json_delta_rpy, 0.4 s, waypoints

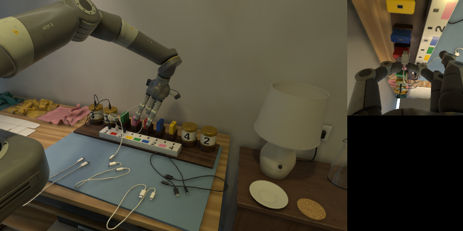R 780 0 174, 7 34 -94, -100 -2 -8, 9, tips 0 -19 159, 30 95 176, 0 14 161, -30 95 176. Base. Camera -74 -423 627, 84 30 -45, 35 -93 4

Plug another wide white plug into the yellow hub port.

{"arm": {"position": {"x": 2.1, "y": -2.6, "z": -31.0}, "rotation": {"roll": 0.2, "pitch": -0.7, "yaw": 0.0}, "grip": 0.00, "thumb": {"thumb_x": 0.0, "thumb_y": 10.1, "thumb_z": -5.6}, "middle": {"middle_x": 0.0, "middle_y": -15.4, "middle_z": -8.8}, "ring": {"ring_x": 0.0, "ring_y": 0.8, "ring_z": -0.2}}}
